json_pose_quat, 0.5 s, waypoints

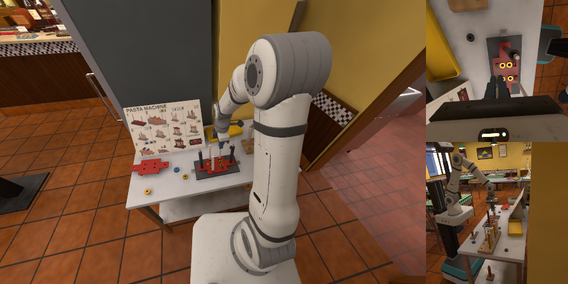R 483 86 148, -1 0 -100, -98 -17 1, 5. Base. Camera 2 147 721, 66 -3 -75, -4 -100 0
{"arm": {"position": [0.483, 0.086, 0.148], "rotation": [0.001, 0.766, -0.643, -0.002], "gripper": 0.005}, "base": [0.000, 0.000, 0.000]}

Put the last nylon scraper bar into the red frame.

{"arm": {"position": [0.484, 0.087, 0.149], "rotation": [-0.001, 0.766, -0.643, 0.001], "gripper": 0.022}}
